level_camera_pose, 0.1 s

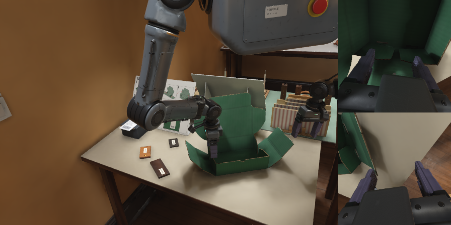R 507 647 877, -17 99 -1, 98 17 9, 77. L 116 700 896, 0 100 2, 3 2 -100, 75. Base. Camera 1565, -5 48 88, 99 11 0
R627662469483599499598517509077 L529675474500600502503502400075 B500500500

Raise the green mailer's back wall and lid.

R630668470483598500598517503077 L529678474500600500503500400076
